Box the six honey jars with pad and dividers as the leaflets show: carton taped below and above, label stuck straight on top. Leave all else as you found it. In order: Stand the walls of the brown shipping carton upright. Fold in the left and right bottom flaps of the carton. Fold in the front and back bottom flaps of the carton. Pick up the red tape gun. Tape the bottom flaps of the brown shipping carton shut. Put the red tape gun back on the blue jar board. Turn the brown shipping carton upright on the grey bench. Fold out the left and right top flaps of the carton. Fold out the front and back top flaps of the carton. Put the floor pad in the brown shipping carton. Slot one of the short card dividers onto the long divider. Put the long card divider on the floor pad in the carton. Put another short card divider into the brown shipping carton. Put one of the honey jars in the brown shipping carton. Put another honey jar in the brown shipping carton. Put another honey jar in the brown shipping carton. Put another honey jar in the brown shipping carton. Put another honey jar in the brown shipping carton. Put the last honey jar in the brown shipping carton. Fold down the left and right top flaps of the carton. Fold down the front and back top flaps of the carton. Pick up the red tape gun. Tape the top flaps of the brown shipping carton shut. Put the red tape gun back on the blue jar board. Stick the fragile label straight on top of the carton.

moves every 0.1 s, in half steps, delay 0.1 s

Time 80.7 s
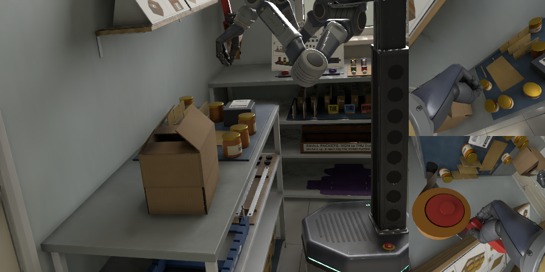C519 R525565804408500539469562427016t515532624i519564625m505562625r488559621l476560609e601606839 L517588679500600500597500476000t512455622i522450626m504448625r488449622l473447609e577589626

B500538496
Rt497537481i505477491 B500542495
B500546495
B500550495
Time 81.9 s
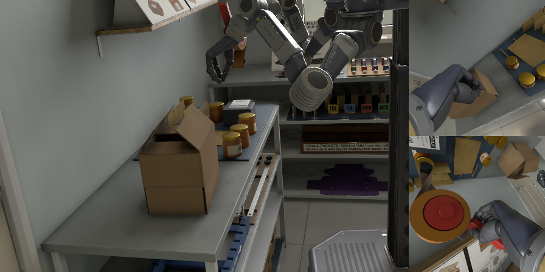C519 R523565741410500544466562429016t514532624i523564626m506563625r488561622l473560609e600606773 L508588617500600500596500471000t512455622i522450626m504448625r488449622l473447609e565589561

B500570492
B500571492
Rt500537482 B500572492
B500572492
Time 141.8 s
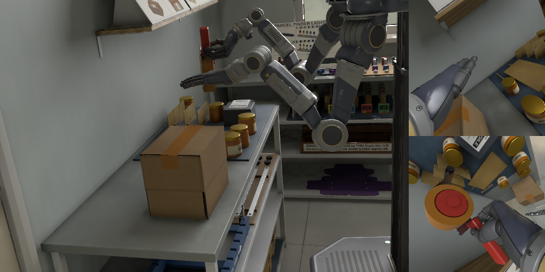C519 R498588758401502513494581442017t516533624i515566626m504562625r489555617l472558609e593621742 L499608638469590530581541458030t555396575i526357597m504347602r482355597l460377585e581629582

Rt496535483i505471488 B501434507
B501436507
B501439507
B501442507
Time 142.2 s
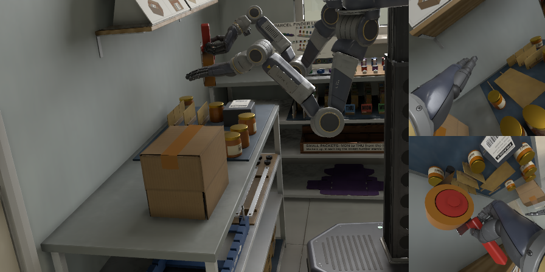C519 R499588784401502511496581442017t516532624i515566626m504562625r489555617l472558609e594621771 L503608664469590529582541460030t555396575i526357597m504347602r482355597l460377585e586629611

B502444507
Ri505470487r500498500 B501447506
B501451505
B501455505
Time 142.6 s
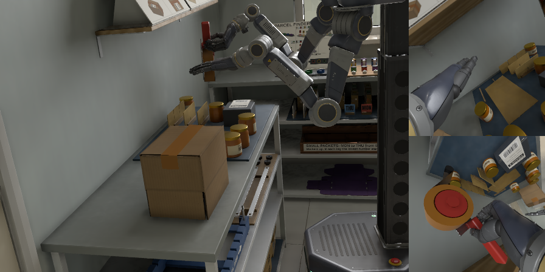C519 R498589806400502509497581441017t516532624i518566626m504562625r489555618l472558609e594621795 L505608685468590528583541461030t555396575i526357597m504347602r482355597l460377585e590629634

R503494495502500501500i501471488r500496498 B501459505
B500464504
B500468503
B501472503
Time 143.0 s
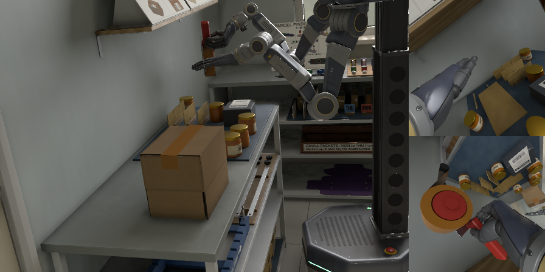C519 R499588821400502507497581441017t515532624i518566626m505562625r489556618l472558609e594621812 L507608701468590528583541462030t555396575i526357597m504347602r482355597l460377585e592629652

B501477503
B500482502
B500486501
B500491501
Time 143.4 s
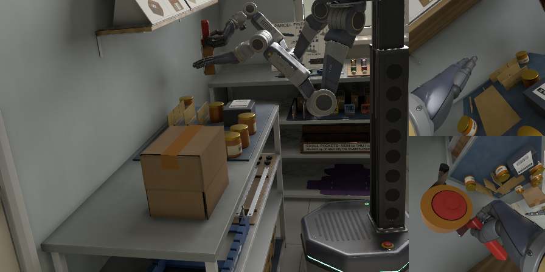C519 R498589830400502507498581441017t515532624i518566626m505562625r489556618l472558609e594621823 L507608710468591528583541463030t555396575i526357597m504347602r482355597l460377585e593629662

hold
hold
hold
R526512455496510492500
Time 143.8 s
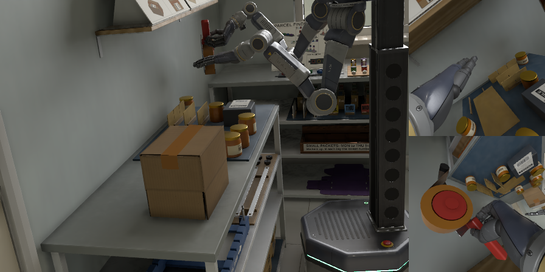C519 R498588831400502506498581441017t515532624i518566626m505562625r489556618l472558609e594621825 L508608711467590528583541463030t555396575i526357597m504347602r482355597l460377585e594629664

R551530418490520483500
R561536401487524479500
R558532401489524480500
R556534400489524480500
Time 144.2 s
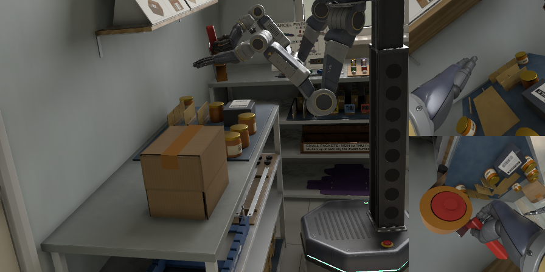C519 R508595814403515520498576435017t514532624i518566626m505562625r489556618l472558609e598626818 L508608711468590528583541463030t555396575i526357597m504347602r482355597l460377585e594629664

R557534403486524481500
R555534405486522481500
R554534406487522479500
R555534405487524479500
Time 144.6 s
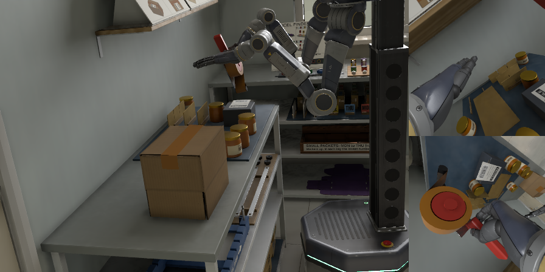C519 R521604793412531534497569428017t514532624i518566626m505562625r489556618l472558609e601631808 L508608710468590528583541463030t555396575i526357597m504347602r482355597l460377585e594629664

R553534408487522479500
R539540429489518480500
R517546454489514480500
R491550484487510479500
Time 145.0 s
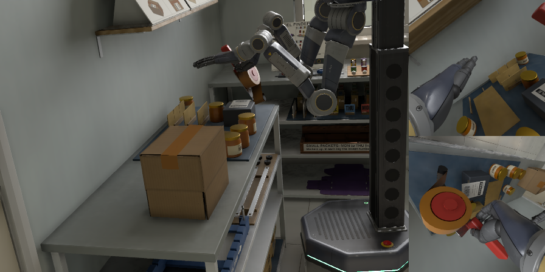C519 R530614776424547544495563423017t514532624i518566626m505562625r489556618l472558609e600632801 L508608710467590528583541463030t555396575i526357597m504347602r482355597l460377585e594629664

R472550510486506478500
R456544526479506474500
R449536533475508469500
R451532537473510469500
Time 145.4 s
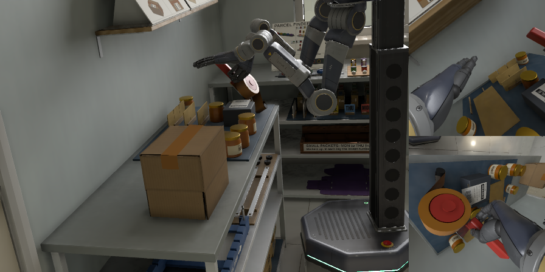C519 R523625778437566540500552415017t514532624i518565626m505562625r489556618l472558609e599632800 L508608710467590528583541463030t555396575i526357597m504347602r482355597l460377585e594629664

R455536537471512468500
R461542539470512470500t500536483m500493498
R465546541471514471500
R468550539471514471500
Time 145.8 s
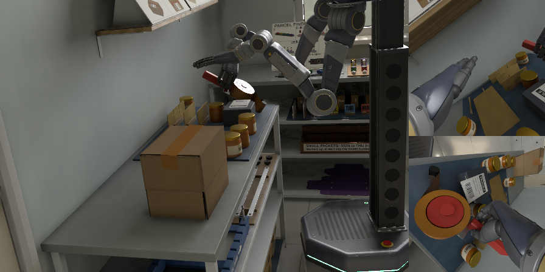C519 R514635786459587528502531405017t512531624i519564625m505562625r489557618l472558609e591627803 L507608710467590528583541463030t555396575i526357597m504347602r482355597l460377585e594629664

R472552537471514471500
R476556535474516470500t503537483i501475489
R479560531477514470500
R481562524481512468500t504538483i500476490m500494498r500494497
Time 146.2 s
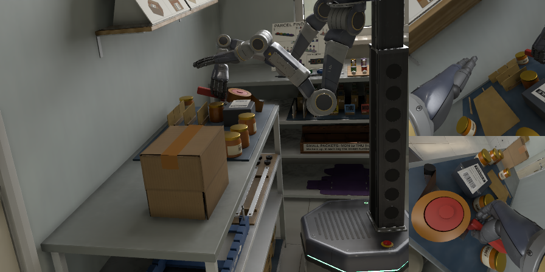C519 R508649794483598511495510401017t511530625i521563625m505561625r489558618l472558609e585622806 L508608710467590528583541463030t555396575i526357597m504347602r482355597l460377585e594629664

R485558519483512469500t505538482i499478490
R493536510491506482500
R501510503498502496500
Rt506539482i497481492
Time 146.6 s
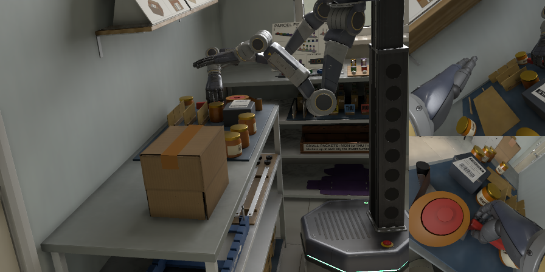C519 R506659797502600500490500400016t512530625i524561625m504561625r488559618l472558609e578615809 L507608711468590528583541463030t555396575i526357597m504347602r482355597l460377585e594629664

hold
hold
hold
R504500501t507539482i496481492
R503500502
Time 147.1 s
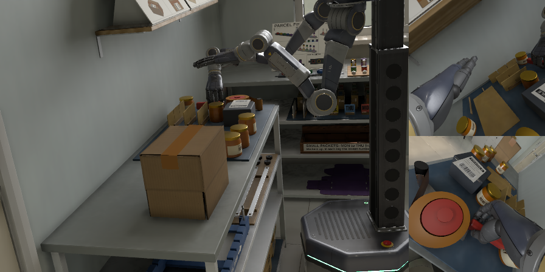C519 R506659797502600500490501401016t512530625i524561625m504561625r488559618l473559609e578615809 L508608710468590528583541463030t555396575i526357597m504347602r482355597l460377585e594629664

hold
Rt509539481i499479491
R503498499
hold
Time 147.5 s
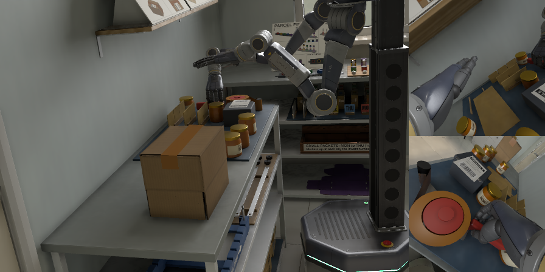C519 R506659797502600501490501401016t512530625i522562625m504561625r488559618l472558609e578615809 L508608710467590528583541463030t555396575i526357597m504347602r482355597l460377585e594629664

R503498499498500499500t504521494i498489497m500497499r500496498
R503498499t499500500i499500500m499500500r499500500
R503498499t499498500i499501500m500501500r500501500l500502500
Rt499498500i499502500m500503500r500503500l500503500
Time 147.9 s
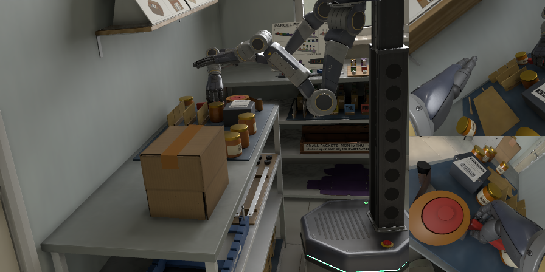C519 R506660797502600500490500400018t513529625i523563625m504562626r487560618l472558609e577615809 L508608710467590528583541463030t555396575i526357597m504347602r482355597l460377585e594629664

Rt500498500i499503500m501504500r500504500l500505500
Rt501493499i500508500m500508500r500509501l500509500
Rt502491499i500510500m500510500r500512502l499514500
Rt502494500i499506500r500509502l500511500
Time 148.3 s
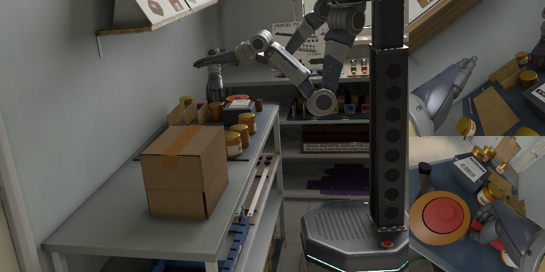C519 R506659797502600500490500400027t512525625i522567625m504567626r487565619l473565609e578615809 L508608710467590528583541463030t555396575i526357597m504347602r482355597l460377585e594629664

Rm500503500l500507500
Rt501500500r500501501
R503478499t501500500i500502500m500501500r500502501l500502500
R503440499
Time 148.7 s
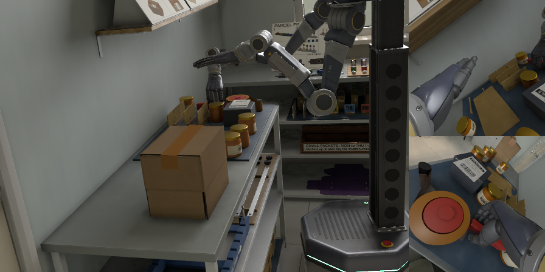C519 R506660797502600500490500401040t514519625i521573625m504574626r487574621l472576609e578615809 L508608710467590528583541463030t555396575i526357597m504347602r482355597l460377585e594629664

R502414501t500498500i500503500m500502500r500502500l500502500
R503408499r500502500l500502500
R503430499500500500500
R501468498
